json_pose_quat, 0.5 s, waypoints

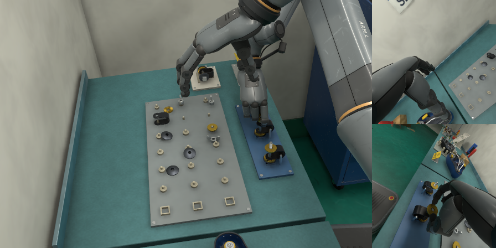R 386 -135 68, -7 0 -100, 6 100 0, 12, tips 17 26 108, 26 65 110, 6 44 65, -13 42 58. L 497 92 369, 0 0 -100, -100 0 0, 96, tips 17 13 122, 29 -106 123, 6 -107 125, -18 -107 121. Camera 516 642 753, 7 -75 -66, -100 -1 -8
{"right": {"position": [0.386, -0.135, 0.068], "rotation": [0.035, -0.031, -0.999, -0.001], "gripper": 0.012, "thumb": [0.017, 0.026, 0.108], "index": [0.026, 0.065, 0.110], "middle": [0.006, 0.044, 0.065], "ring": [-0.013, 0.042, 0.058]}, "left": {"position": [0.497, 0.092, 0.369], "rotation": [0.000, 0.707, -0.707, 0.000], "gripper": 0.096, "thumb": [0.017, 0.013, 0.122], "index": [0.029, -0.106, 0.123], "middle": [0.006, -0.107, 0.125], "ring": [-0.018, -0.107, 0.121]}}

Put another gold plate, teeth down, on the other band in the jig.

{"right": {"position": [0.387, -0.135, 0.053], "gripper": 0.000, "thumb": [0.017, 0.028, 0.107], "index": [0.025, 0.060, 0.108], "middle": [0.006, 0.044, 0.066], "ring": [-0.013, 0.041, 0.059]}}
